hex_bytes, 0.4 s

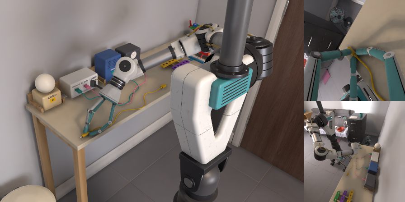R -183 819 912, -46 70 -56, 44 72 54, 12, tips 0 -14 200, 11 4 198, -12 4 198. Base. Camera 831, 5 58 81, 100 -8 0

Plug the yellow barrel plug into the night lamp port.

800800800800800800E728007428066E27857A78FE7957B6800800800
